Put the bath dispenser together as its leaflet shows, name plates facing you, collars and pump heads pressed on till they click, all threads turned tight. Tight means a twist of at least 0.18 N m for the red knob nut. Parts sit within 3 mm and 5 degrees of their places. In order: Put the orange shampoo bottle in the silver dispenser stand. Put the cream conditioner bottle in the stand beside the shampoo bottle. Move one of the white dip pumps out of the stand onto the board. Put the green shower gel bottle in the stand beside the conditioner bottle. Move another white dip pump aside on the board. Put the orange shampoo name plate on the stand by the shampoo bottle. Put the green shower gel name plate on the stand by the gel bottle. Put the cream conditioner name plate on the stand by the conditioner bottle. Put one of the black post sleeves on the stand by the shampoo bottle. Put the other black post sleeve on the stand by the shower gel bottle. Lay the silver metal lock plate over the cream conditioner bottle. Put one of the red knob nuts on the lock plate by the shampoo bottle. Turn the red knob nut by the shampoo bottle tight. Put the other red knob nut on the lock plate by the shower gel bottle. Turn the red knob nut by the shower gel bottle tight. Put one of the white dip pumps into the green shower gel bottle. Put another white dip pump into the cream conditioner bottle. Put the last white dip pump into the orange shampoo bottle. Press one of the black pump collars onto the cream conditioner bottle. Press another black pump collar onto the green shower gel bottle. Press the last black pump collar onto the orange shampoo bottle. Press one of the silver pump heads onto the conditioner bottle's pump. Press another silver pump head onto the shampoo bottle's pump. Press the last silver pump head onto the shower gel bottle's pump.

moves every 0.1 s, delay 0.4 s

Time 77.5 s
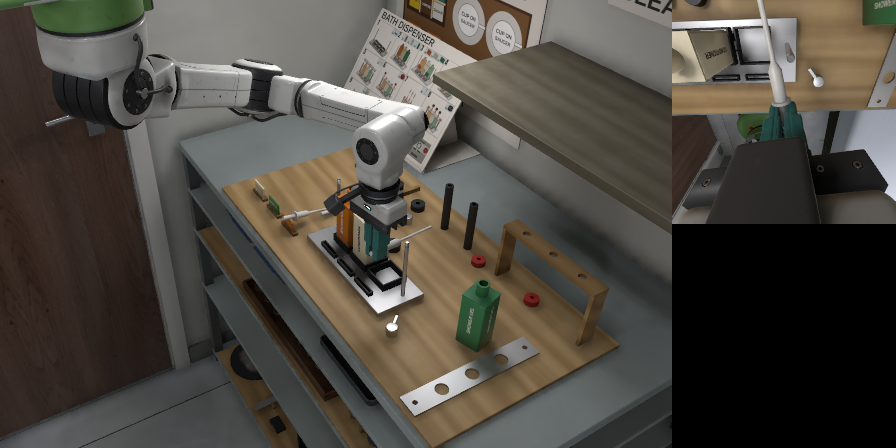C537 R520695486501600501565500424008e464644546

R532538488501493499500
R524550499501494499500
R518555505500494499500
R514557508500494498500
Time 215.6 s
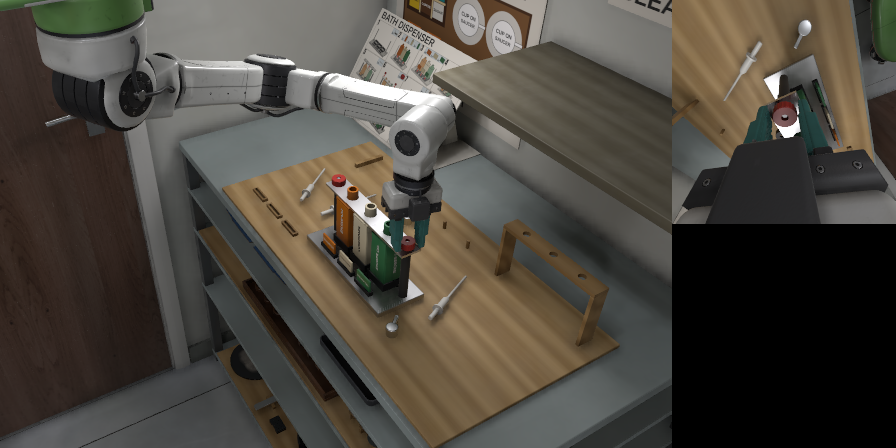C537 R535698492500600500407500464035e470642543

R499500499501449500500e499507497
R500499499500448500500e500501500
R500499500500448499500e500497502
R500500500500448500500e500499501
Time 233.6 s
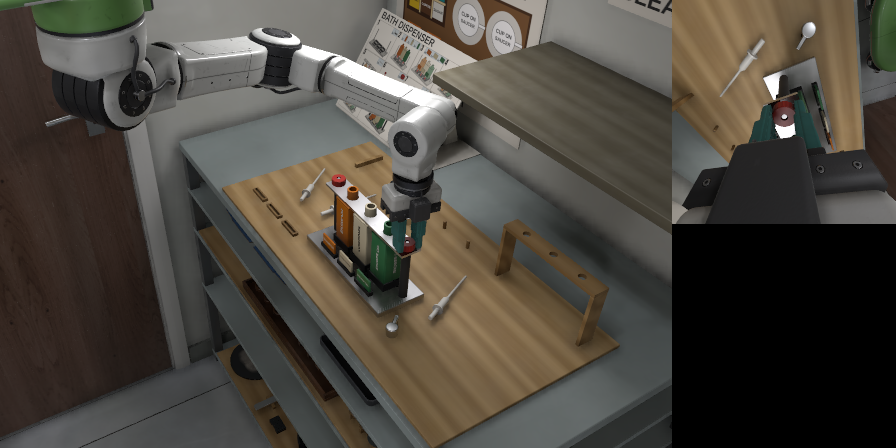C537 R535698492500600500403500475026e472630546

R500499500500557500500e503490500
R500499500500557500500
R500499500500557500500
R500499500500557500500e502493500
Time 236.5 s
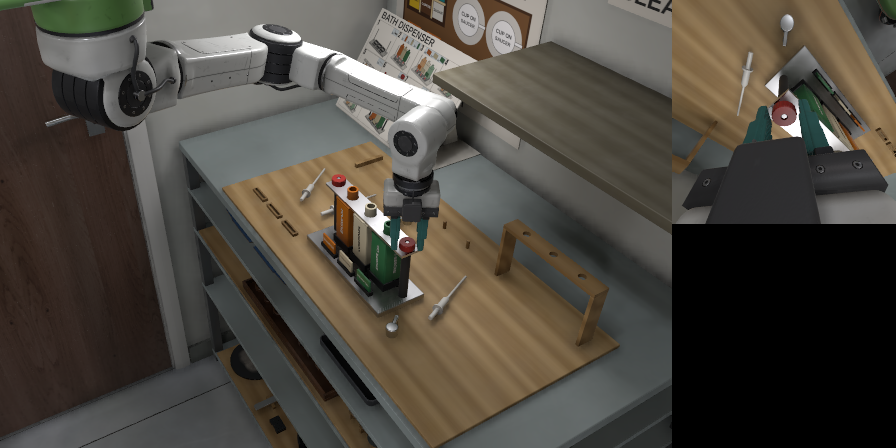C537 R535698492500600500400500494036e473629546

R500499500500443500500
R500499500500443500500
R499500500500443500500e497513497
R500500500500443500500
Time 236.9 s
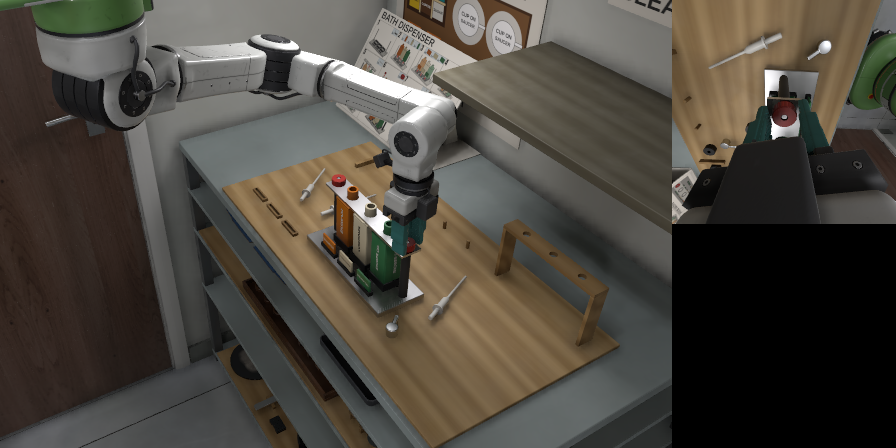C537 R535698492500600500437500422036e472634545

R500500500500443500500
R500500499500443500500e497514495
R500500500500443499500
R500499500501443499500e497513495
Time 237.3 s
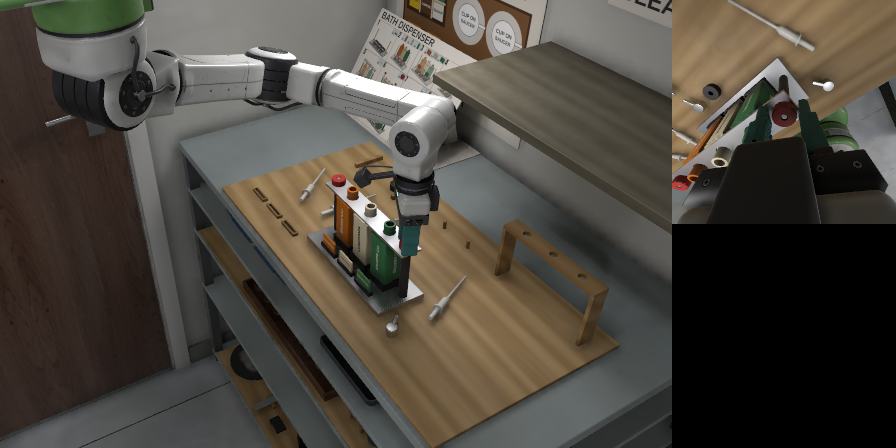C537 R535698492500600500515500401036e471639544

R499500500500447500500
R500499499500466500500
R499500500500487500500
hold
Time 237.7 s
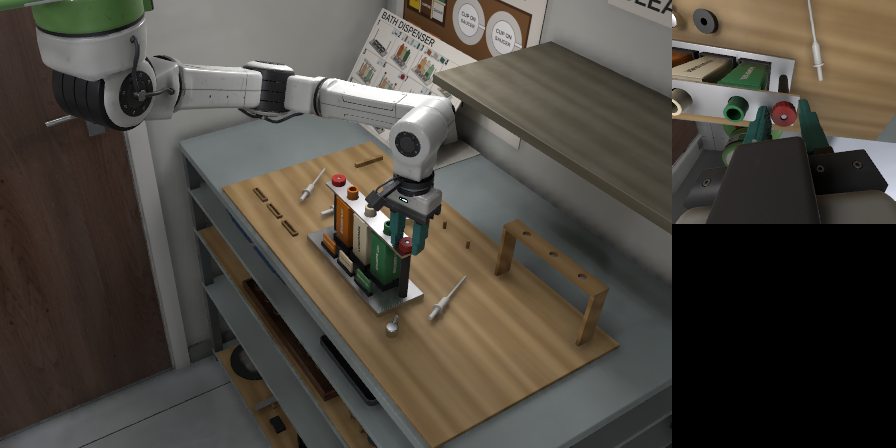C537 R535698492500600500583500444036e469645542

R500500500500500500484
hold
hold
hold
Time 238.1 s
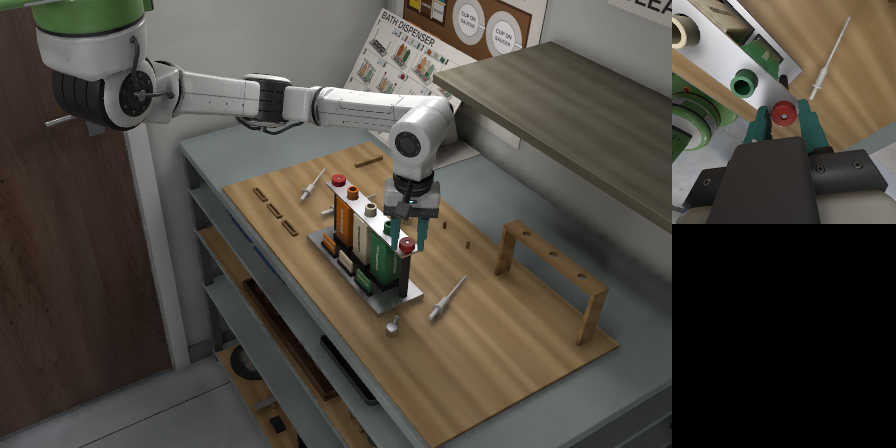C537 R535698492500600500600500492036e468649540

hold
hold
R500500500500504500500
R500500500500522500500
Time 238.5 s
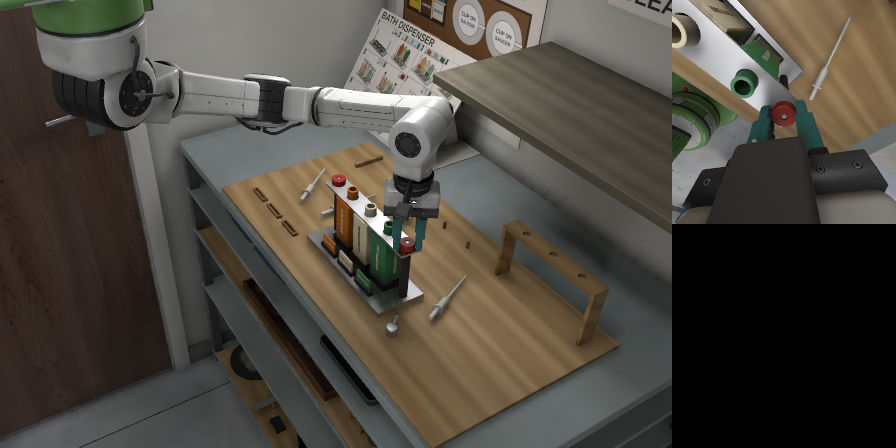C537 R535698492500600500600500492028e468649540

R500500500500541500500e503486506
R500500500500551500500
R500500500500553500500
R500500500500554500500e504484505
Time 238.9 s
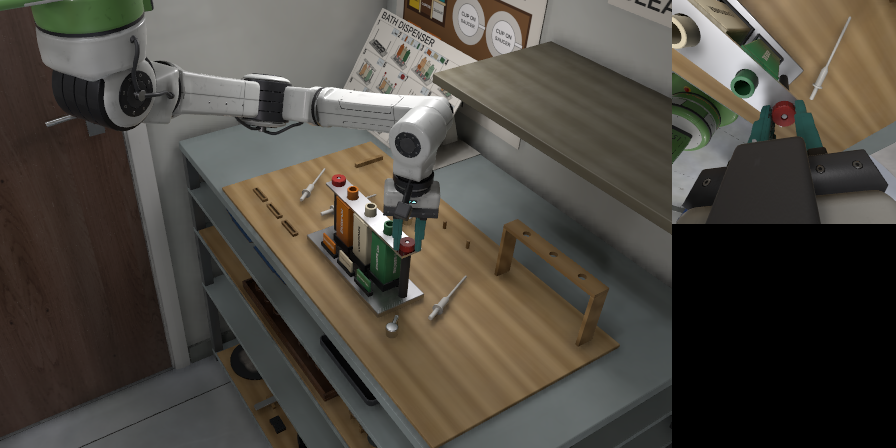C537 R535698492500600500599500490027e468649540

R500500500500554500500
R500500500500553500500
R500500500500553500500e504486503
R500500500500554500500
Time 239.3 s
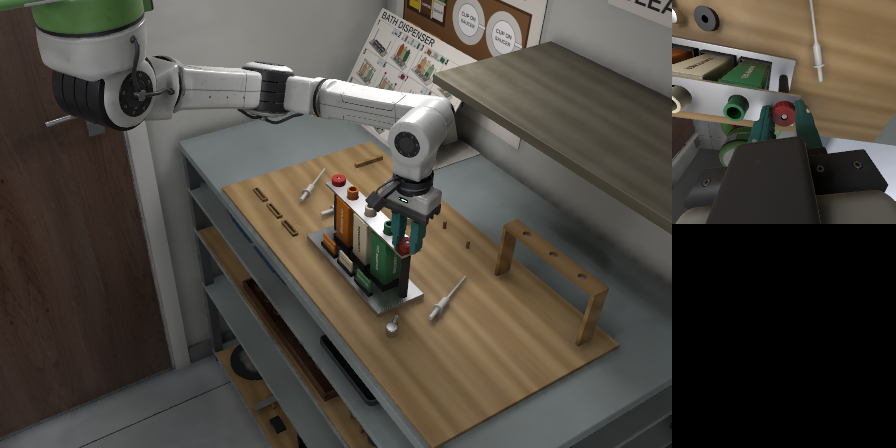C537 R535698492500600500572500430027e469644542

R500500500500554500500
R500500500500554500500e504488502
R500500500500553500500
R500500500500553500500
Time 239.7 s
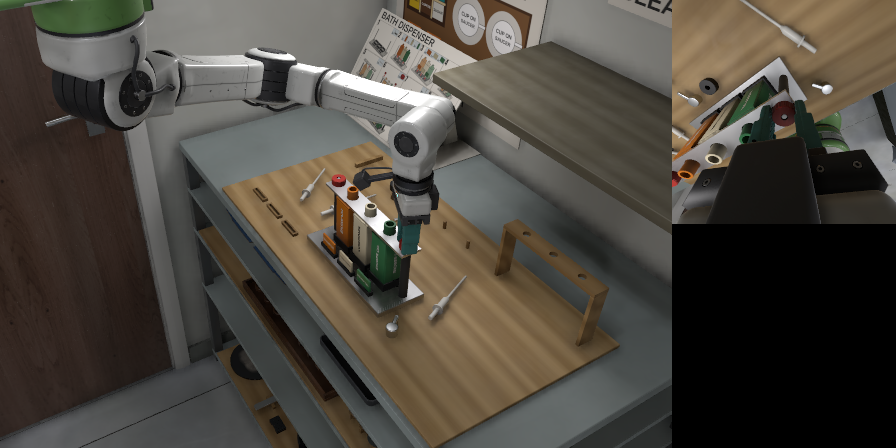C537 R535698492500600500502500400027e471638544

R500500499501554500500e503489501
R500500499501554500500
R500500499500554500500
R500500500500553500500e503489501
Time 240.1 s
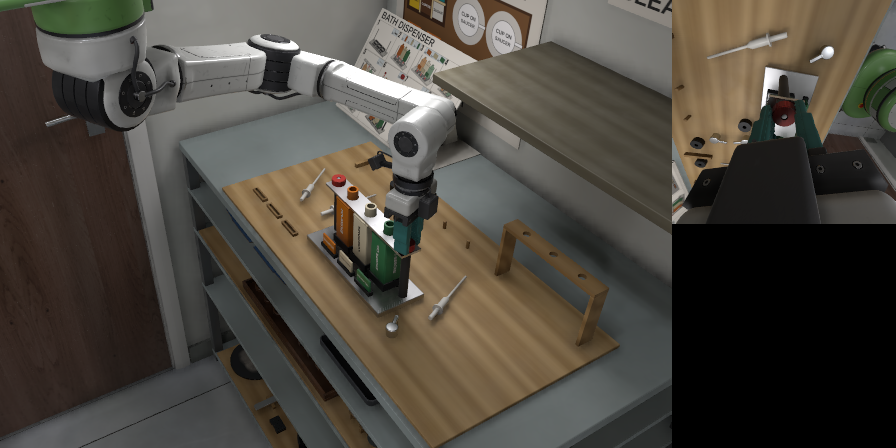C537 R535698492500600500431500427027e472633545

R500500500500553500500
R500500500500554500500
R500500500500554500500
R500500500500553500500e503490500
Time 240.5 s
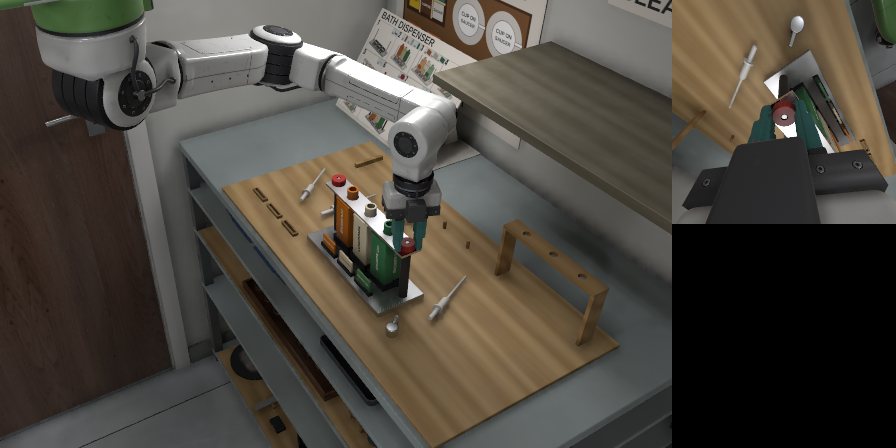C537 R535698492500600500400500497027e473629546

R500500500500550500500
R500500500500532500500
R500499499500513500500
hold
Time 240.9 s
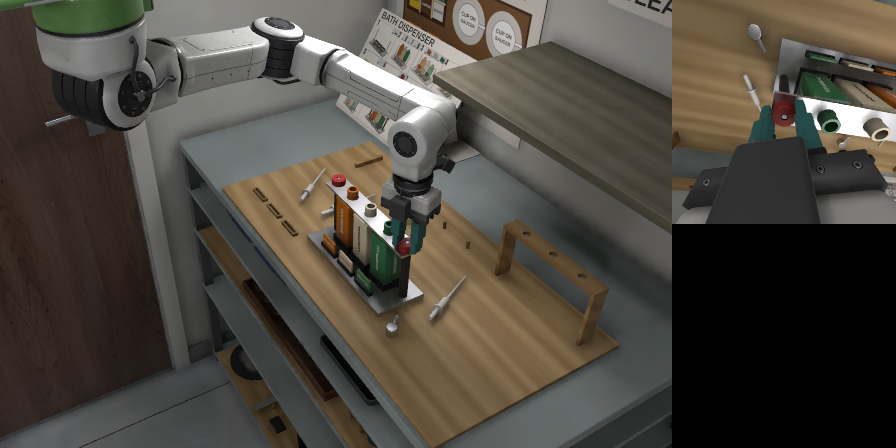C537 R535699492500600500427500568027e474626546

hold
R500499500500511500500
R500499500500521500500
R500499500500517500500
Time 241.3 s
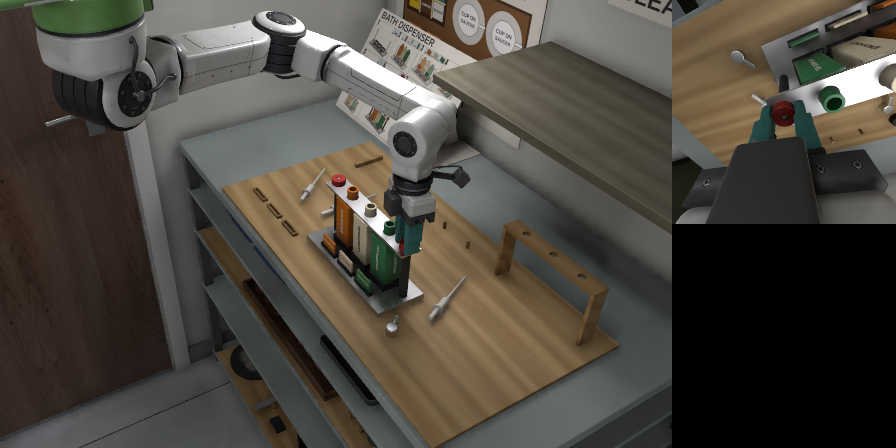C537 R535699492500600500466500594026e474623546

hold
R500499500500502500500
hold
hold
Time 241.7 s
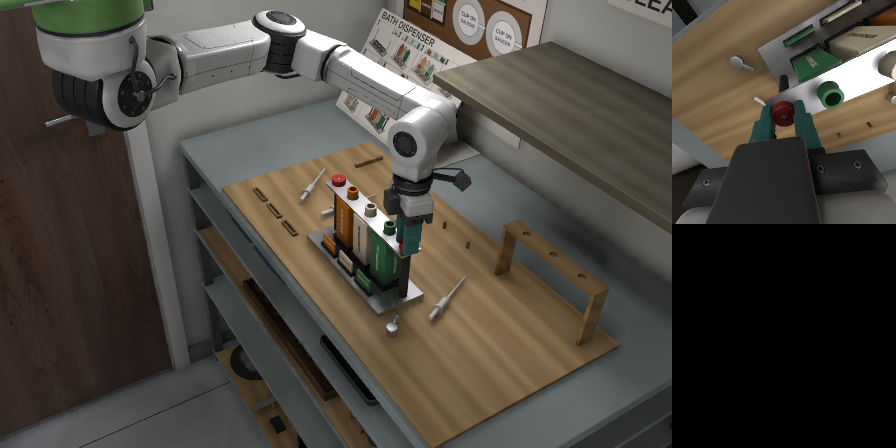C537 R535699492500600500480500598026e474623546

R500499500500501500514
hold
hold
hold
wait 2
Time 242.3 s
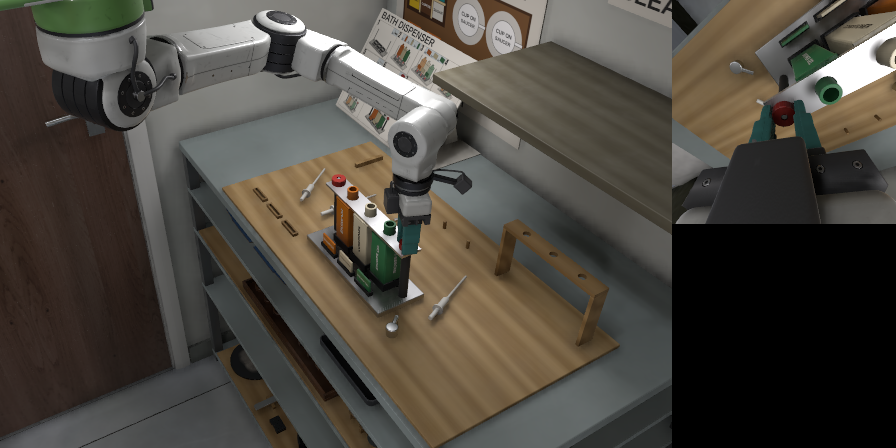C537 R535699492500600500486500599026e475623546

hold
hold
R500493499
R501486498500499500491
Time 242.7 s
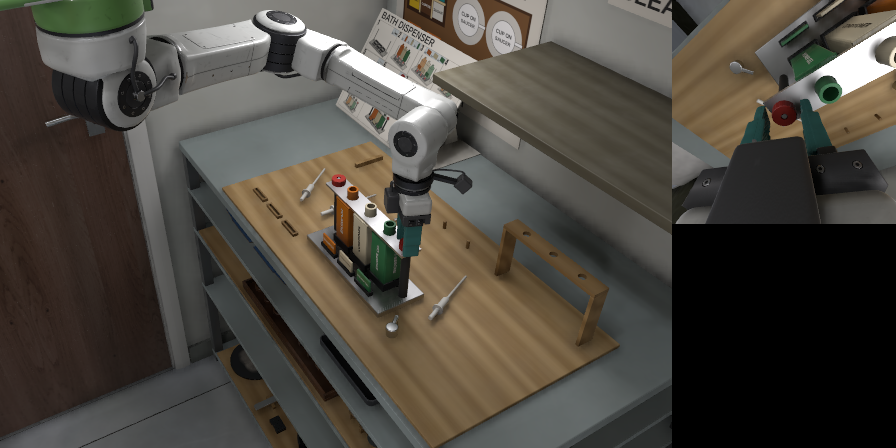C537 R535698492500600500486500599040e475623546

R505478494501495496500
R511476486502491492500e507485497
R520482476504484487500e517485489
R527495469506478482500
R526513472508475480500
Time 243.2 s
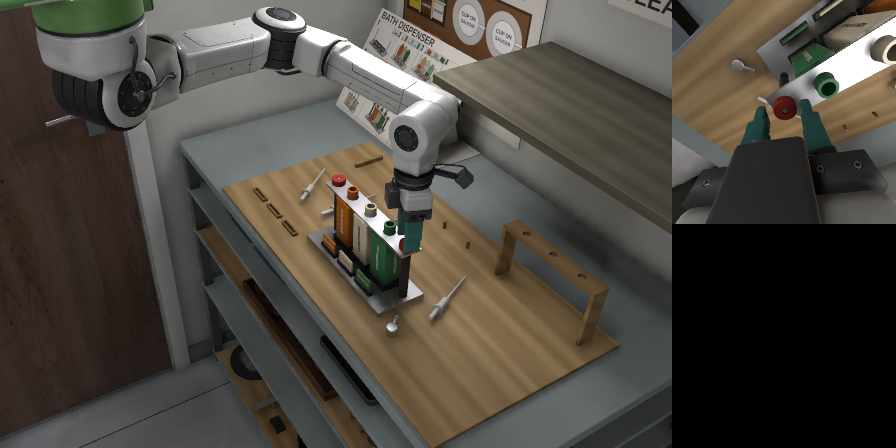C537 R535695491501600500485500599040e475621546

R520528481510474480500
R512539492511474481500
R506543498513475483500
R502543503514476485500
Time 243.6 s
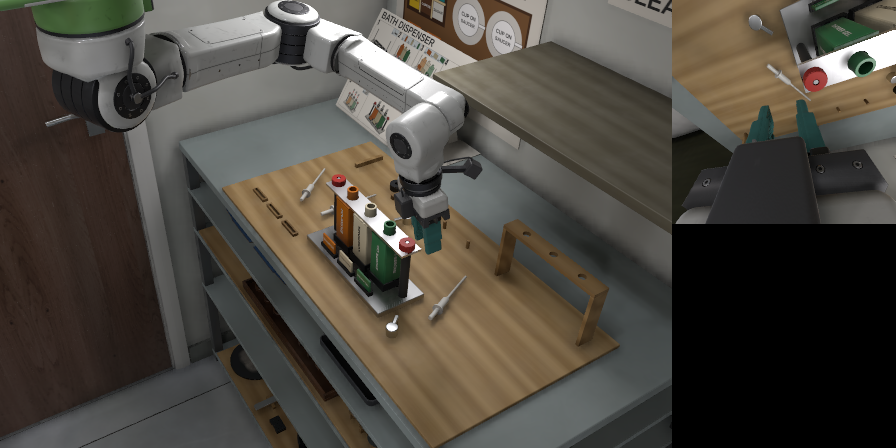C537 R544690481520597510460499592031e481617541

R501540505514478487500
R499533504511485491500
R498524503506492496500
R499513502
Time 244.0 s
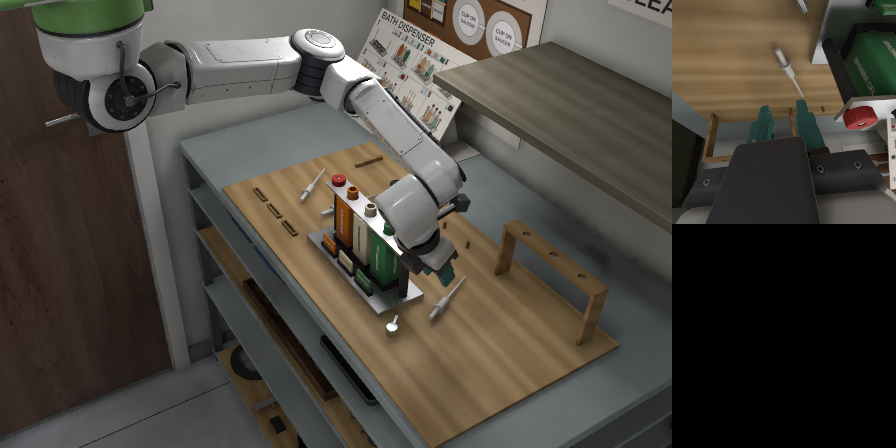C537 R549706478536586536430500571031e492625529

R499505501501499500500
R499501500
hold
hold
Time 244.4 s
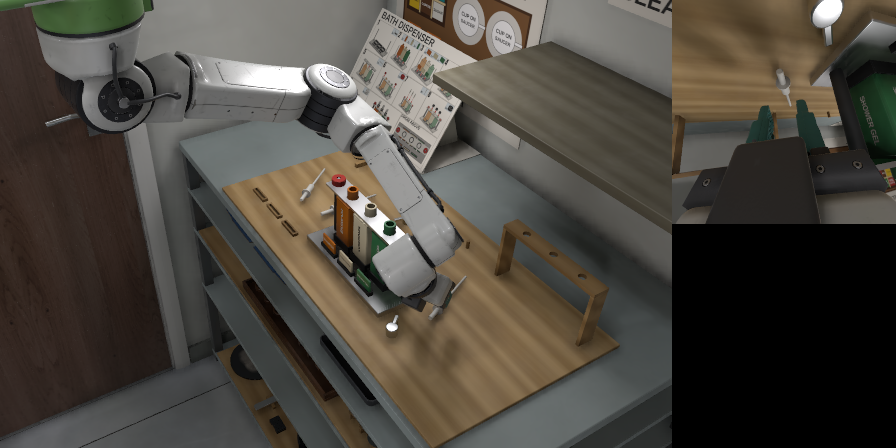C537 R549718480536577553417500556031e496636517

hold
R500506500
R500514500
R499520500
R500521500e500509493
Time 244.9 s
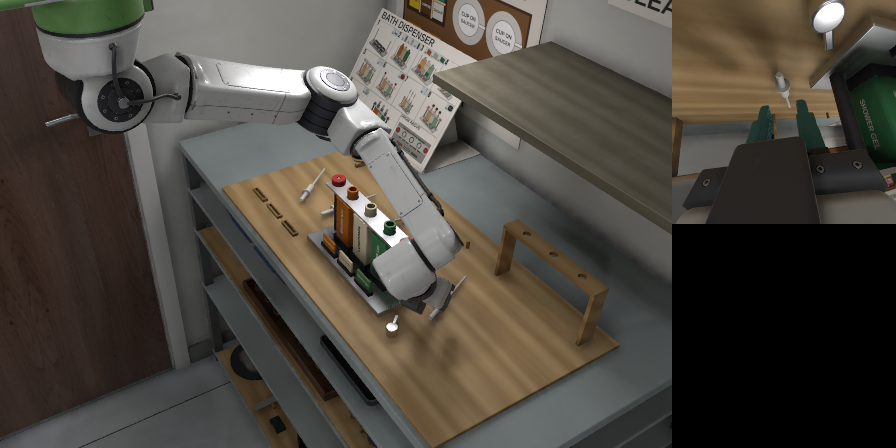C537 R549719480536577553417500556031e496637516

R500518500
R500513500
R499507501
hold
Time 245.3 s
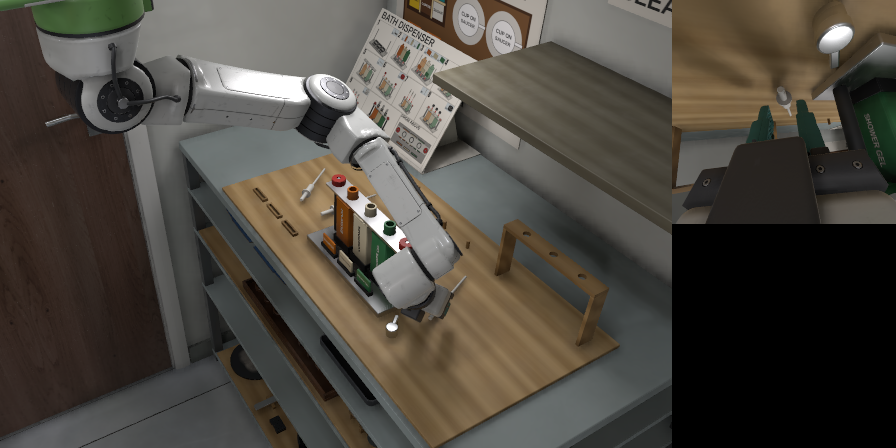C537 R549725480536577553417500556031e496640515

hold
R500500499500500500469
hold
hold
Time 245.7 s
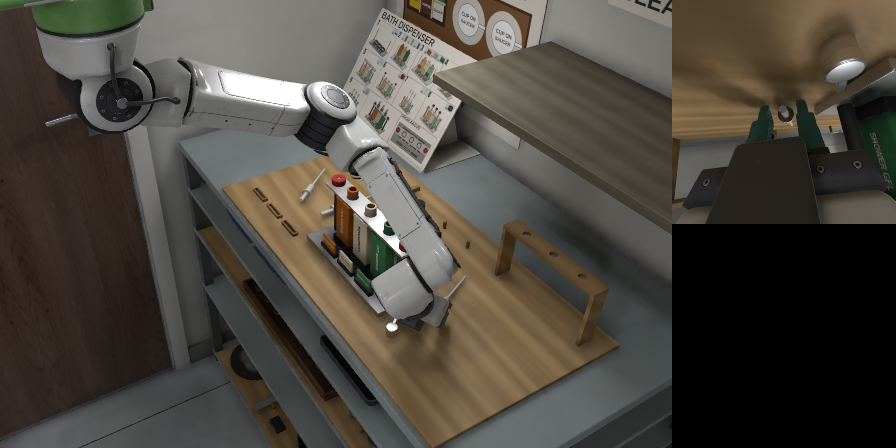C537 R549730480536577553417500556031e496643513

hold
hold
hold
hold
hold
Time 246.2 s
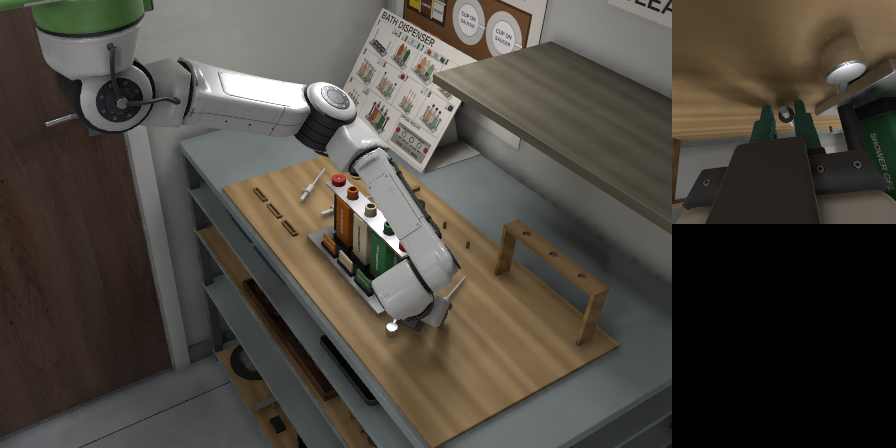C537 R549730480536577553417500556021e496643513

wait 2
R500494500
R500486500
R499476500498499501500
R499468500496497502500
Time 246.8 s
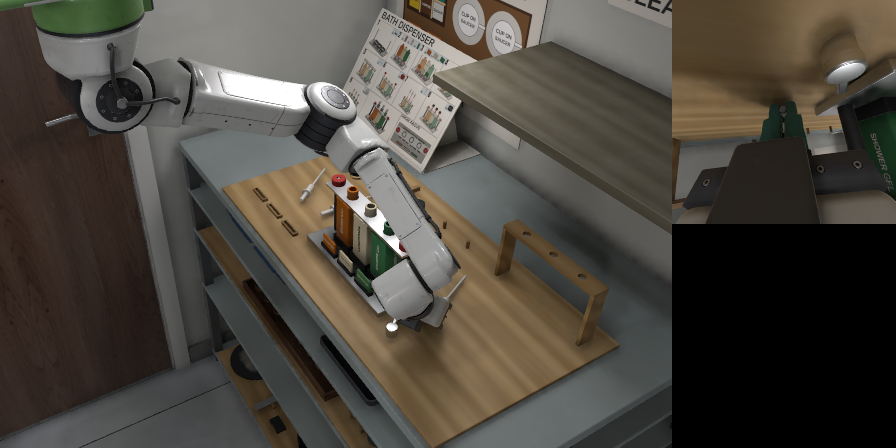C537 R549730480536577553417500556008e496643513

R498459499489492506500
R496453497482488510500
R496449497478485512500e489483525
R497448497476485511500e488485524
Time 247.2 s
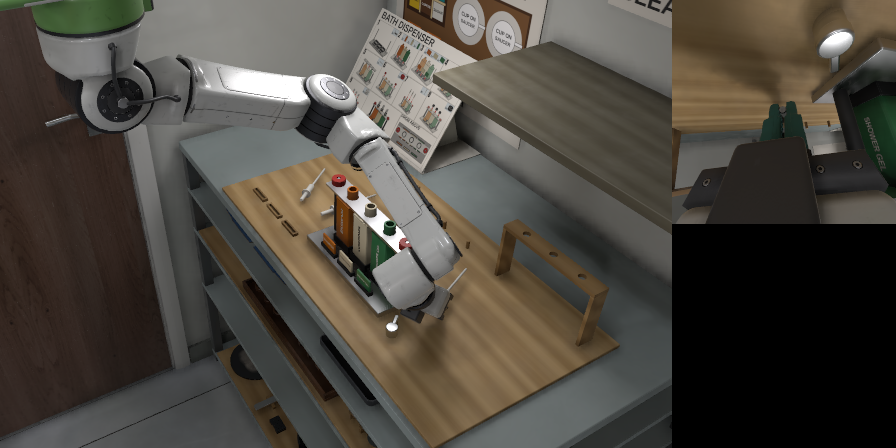C537 R549723480535578552417500555008e496640515

R498448501475485510500
R500449507475485508500
R502453517474484507500
R504457524474485506500
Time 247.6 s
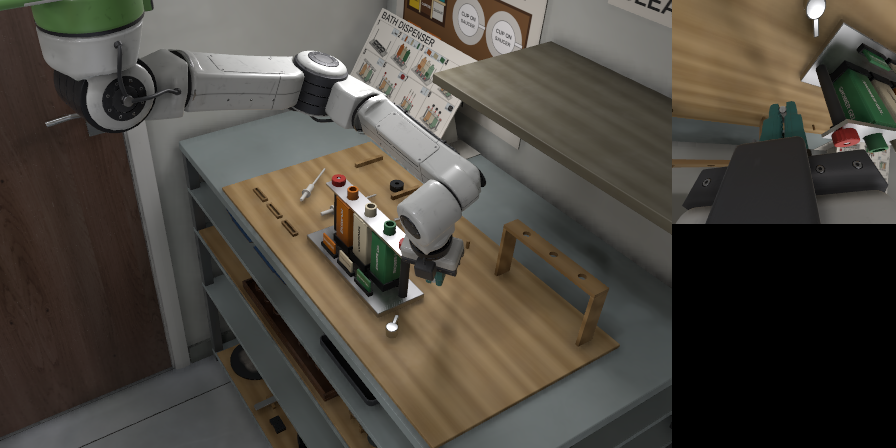C537 R547703479515593535408500540008e493633524

R504461531473485504500
R502464533473485502500
R493464533474484501500e466511523
R484463528474484500500e460514523
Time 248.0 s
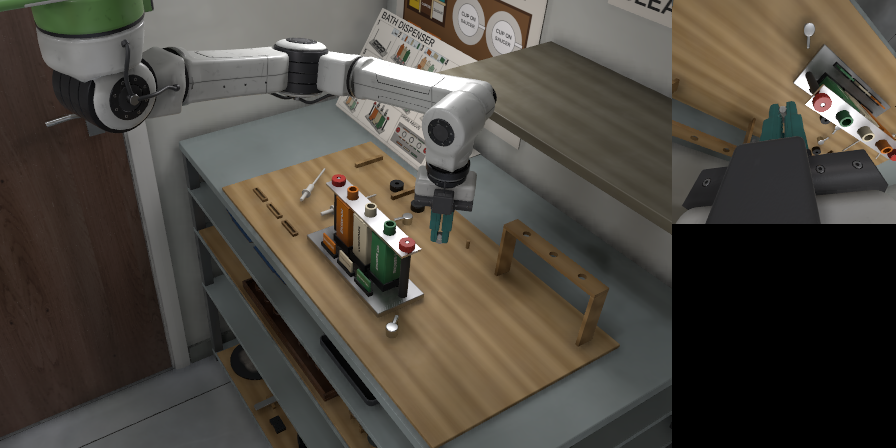C537 R547683483501600500402501519008e485630534

R473462521474485498500
R466465514474486497500
R464473510477488497500
R467483507482490497500
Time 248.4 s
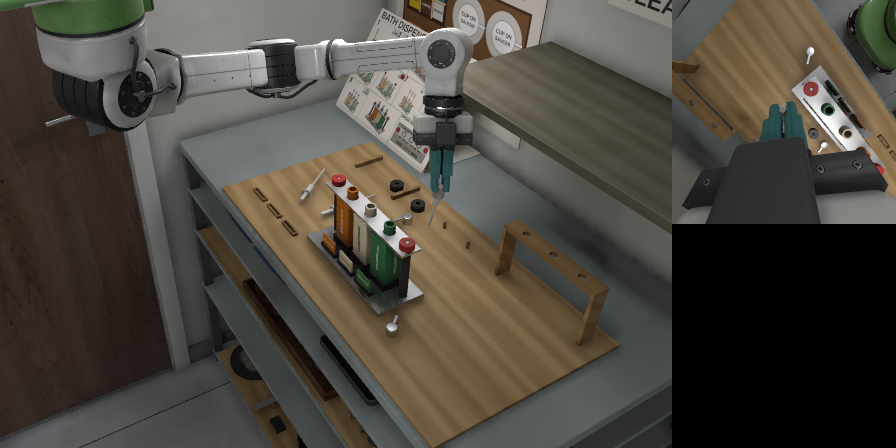C537 R546667496502593463400501497008e473634544

R477497504489494498500
R487508502495497499500
R495509501
hold
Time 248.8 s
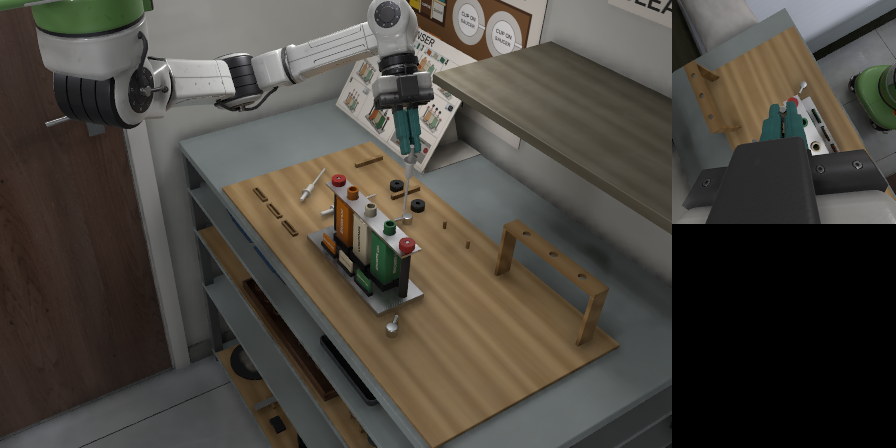C537 R533654502516575436403501477008e453645551

hold
hold
R499505500
R499510500
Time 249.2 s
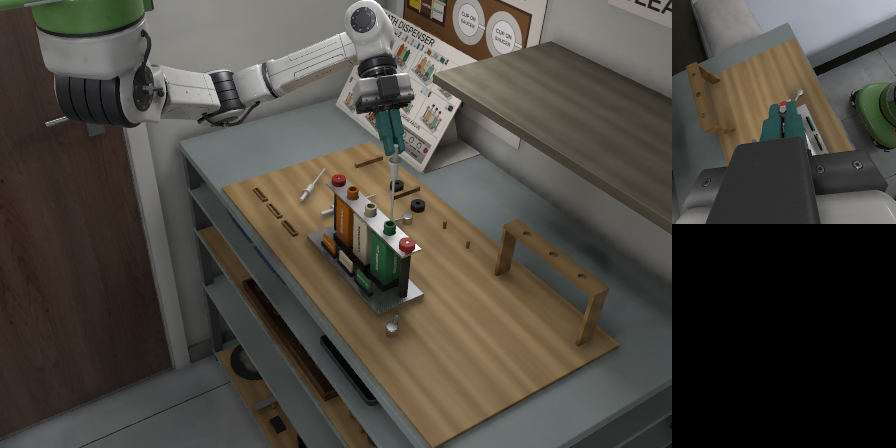C537 R528655503520570431404501473008e444653550

R499514499e495506498
R500517499e495507497
R500526500e493513494
R500535500e492518490
R500541500e491520489
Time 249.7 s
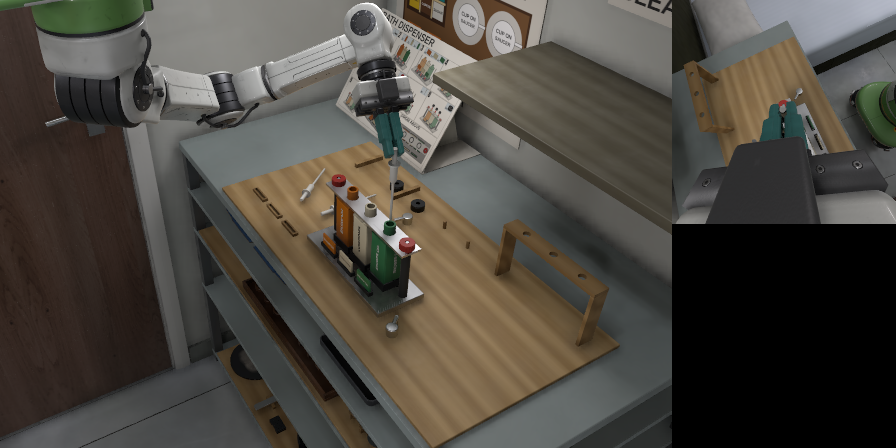C537 R528657504520570432404501473008e443654549

R500542500500500500500e491519488
R500540500e492517488
R500535500e493514490
R499527500
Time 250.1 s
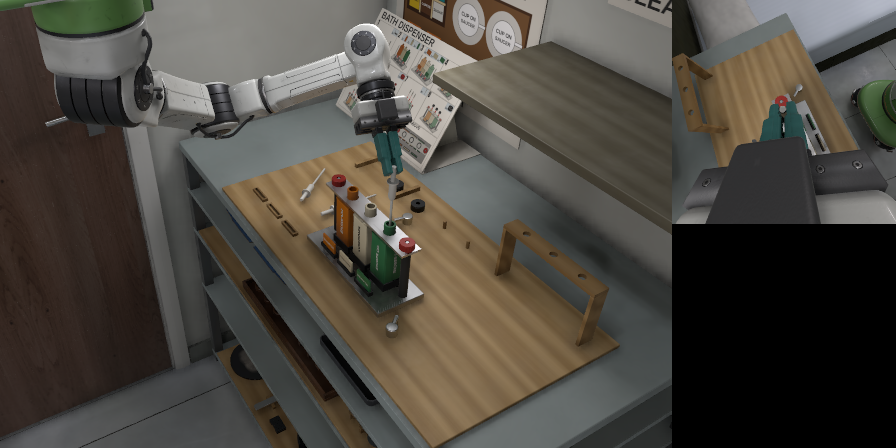C537 R528668503520570431404501473008e440660547

R499519500
R500509500
hold
hold
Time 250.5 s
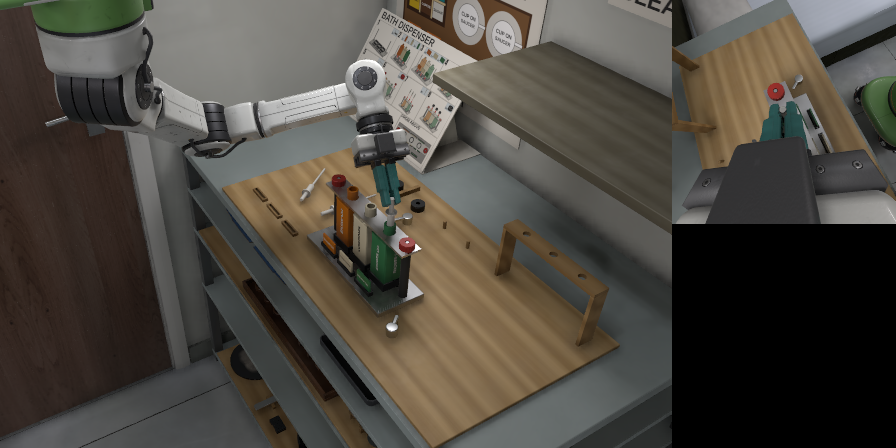C537 R528685503520570431404501473008e437667542

R500501500500500500515
hold
hold
hold
hold
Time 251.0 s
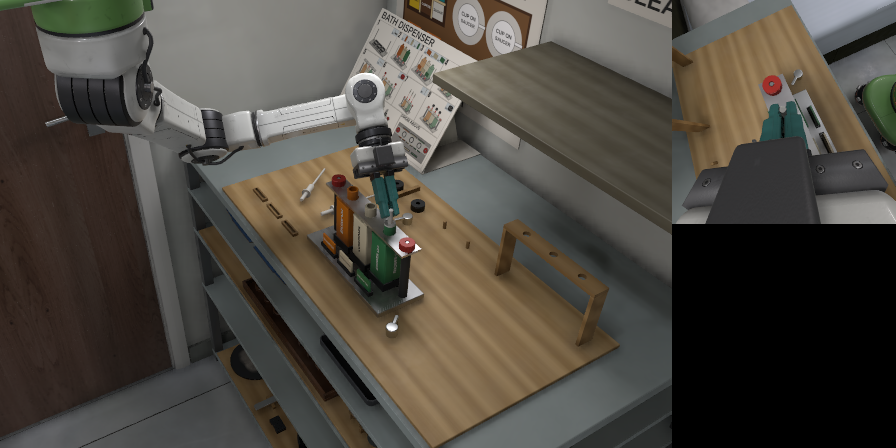C537 R528690503520570431404501473008e436669541

hold
hold
hold
R500494500
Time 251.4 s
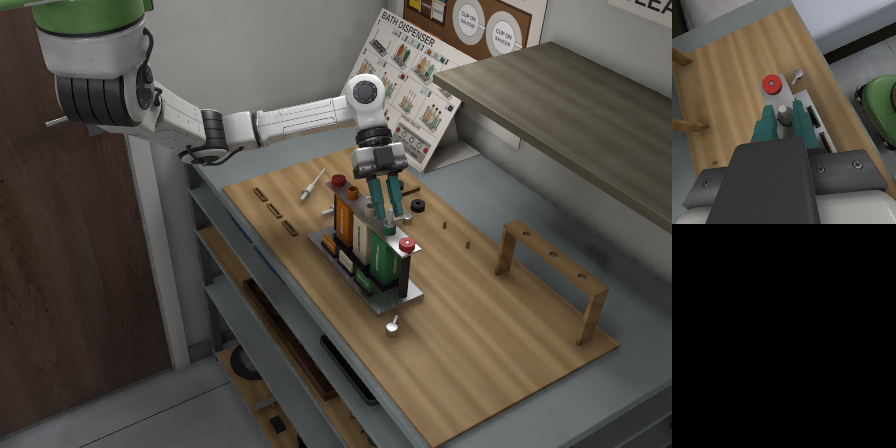C537 R528690503520570431404501473023e436669540

R500488500
R500483500
R498481500501501500508
R488482503504503501500
R477488506508507502500
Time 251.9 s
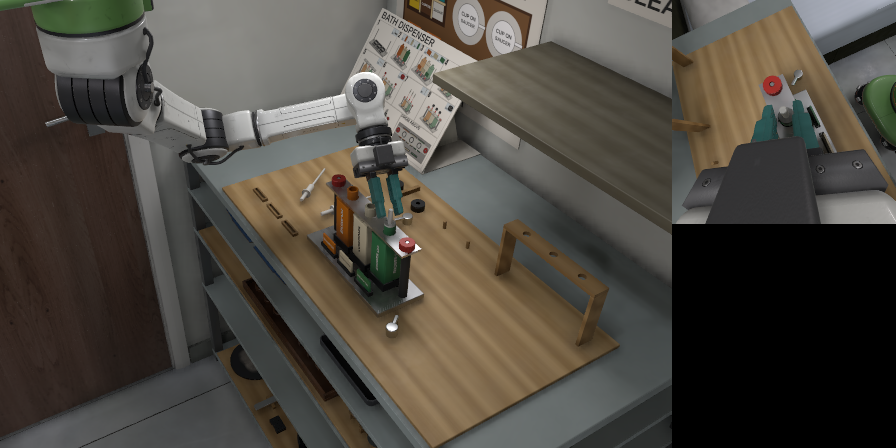C537 R528689503520570431404501473023e436669541

R467502511515513503500
R461515513521518504500e487480517
R459520515525520502500e483473521
R459522517525520501500e479468523
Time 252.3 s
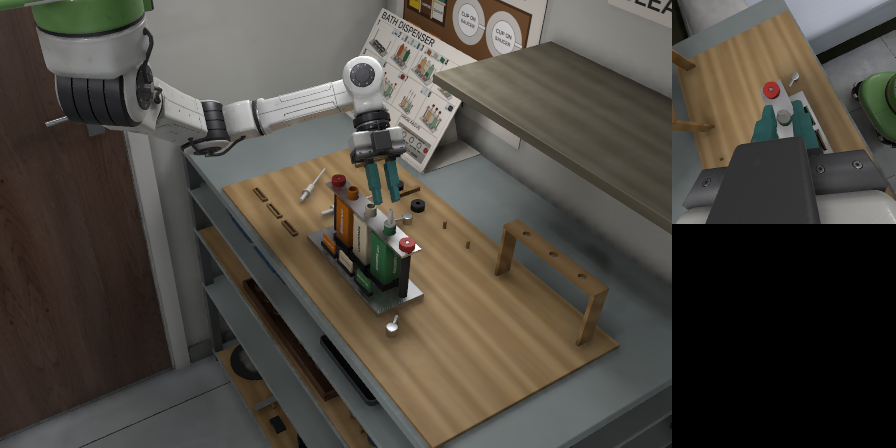C537 R524681504517573433403501476023e436666543

R461523519525520499500e479473518
R464523522525520498500
R469522526524520496500
R474522531524520494500
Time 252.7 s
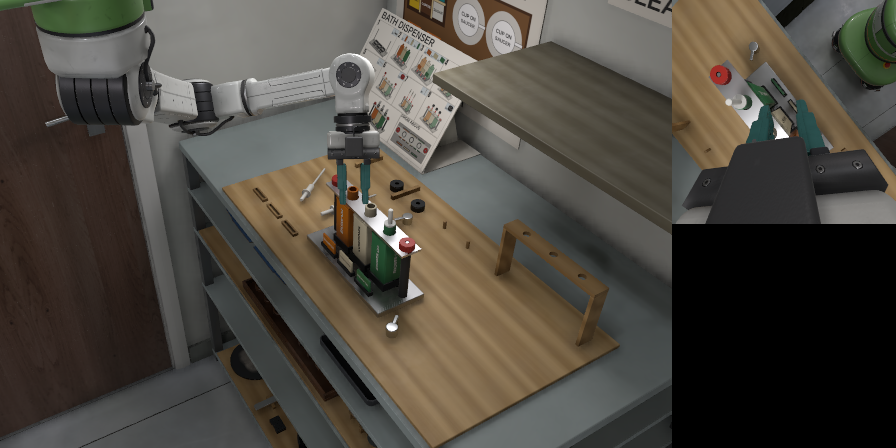C537 R508688510501590457400502501031e431658550

R480522535523520492500
R484521537523520490500
R489520539522520488500e459492498
R493519540521520487500e455495494
